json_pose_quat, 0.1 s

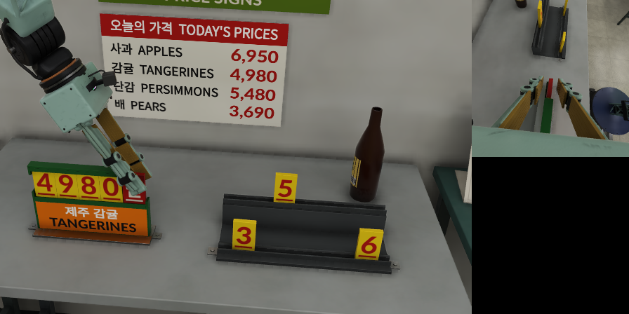R 761 -36 151, -1 -52 -85, -100 1 0, 40. Camera -213 -292 774, 87 5 -50, 7 -100 3
{"arm": {"position": [0.761, -0.036, 0.151], "rotation": [0.193, 0.678, -0.683, 0.188], "gripper": 0.040}}

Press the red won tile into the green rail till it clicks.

{"arm": {"position": [0.761, -0.036, 0.152], "rotation": [0.192, 0.679, -0.683, 0.188]}}
